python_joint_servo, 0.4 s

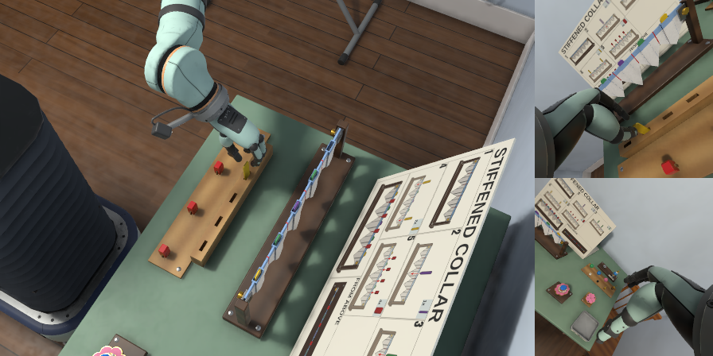R joints 156 93 -115 111 -105 89 -161, 467 -286 384, 0 0 -100, 100 0 0, 81, tips 13 -10 103, 18 89 104, 3 90 105. L joints 71 63 -62 112 68 -88 102, 568 201 86, 9 -1 -100, -99 -11 -9, 8, tips 12 -25 105, 13 -53 105, 5 -37 62. Torso joints 205. Camera 819 -183 904, -22 40 -89, 88 48 0
right.servo_j([2.726, 1.622, -2.003, 1.942, -1.832, 1.562, -2.814])
right.gripper.move(0.081)
right.move_thumb(0.013, -0.010, 0.103)
right.move_index(0.018, 0.089, 0.104)
right.move_middle(0.003, 0.090, 0.105)
left.servo_j([1.237, 1.106, -1.075, 1.956, 1.183, -1.540, 1.778])
left.gripper.move(0.008)
left.move_thumb(0.012, -0.025, 0.105)
left.move_index(0.013, -0.053, 0.105)
left.move_middle(0.005, -0.037, 0.062)
torso.move(0.205)

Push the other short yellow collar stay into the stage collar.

right.servo_j([2.727, 1.623, -2.003, 1.944, -1.833, 1.563, -2.813])
left.servo_j([1.214, 1.095, -1.084, 1.950, 1.149, -1.524, 1.779])
left.move_index(0.013, -0.054, 0.105)
